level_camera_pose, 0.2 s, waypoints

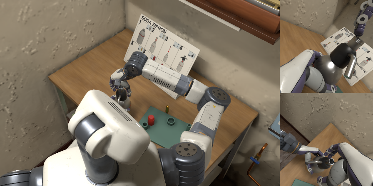R -86 989 831, 11 99 -7, -79 13 60, 62, tips 15 9 124, 24 85 125, 6 85 125, -10 40 66, -21 39 60. L -85 1135 873, 88 26 41, 42 1 -91, 71, tips 15 -5 125, 21 -91 126, 4 -91 125, -13 -93 122, -27 -91 108. Base. Camera 1240, -1 77 64, 100 1 0
R479747458511599493421513560062t500500500i500500500m500500500r500500500l500500500 L479784468588526541542501409071t500500500i500500500m500500500r500500500l500500500 B500500500

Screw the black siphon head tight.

R478748461508600496412509546062l500500499 L479784468587526541542501409056t500474498i500513501m500506499r500506500l500499500
